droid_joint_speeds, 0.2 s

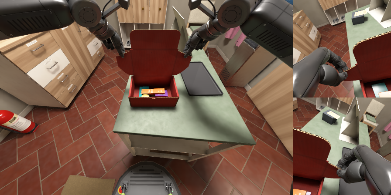R joints 113 45 -78 95 73 -80 68, 607 -180 212, 6 26 -97, 98 -21 0, 0, tips 15 40 124, 23 52 125, 6 54 126, -10 40 61, -21 40 55. L joints 133 35 -107 94 85 -65 78, 607 116 213, 5 -25 -97, -98 -20 0, 0, tips 15 -40 124, 24 -52 125, 6 -54 125, -10 -40 61, -21 -39 55. Torso joints 169. Base. Head 0 41. Camera 169 0 442, 62 0 -78, 1 -100 0

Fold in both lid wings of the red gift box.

[0.05, -0.07, -0.05, 0.14, -0.19, -0.29, 0.63, 1.00, 0.000, 0.000, 0.000, 0.000, 0.000, 0.000, 0.000, 0.000, 0.000, 0.000, 0.002, -0.008, -0.002, 0.001, -0.005, 0.08, -0.11, -0.05, 0.11, -0.15, -0.27, 0.69, 1.00, 0.000, 0.000, 0.000, 0.000, 0.000, 0.000, 0.000, 0.000, 0.000, 0.000, 0.000, -0.006, -0.001, 0.000, -0.005, 0.000, 0.000, 0.000, 0.00, 0.00, 0.00]
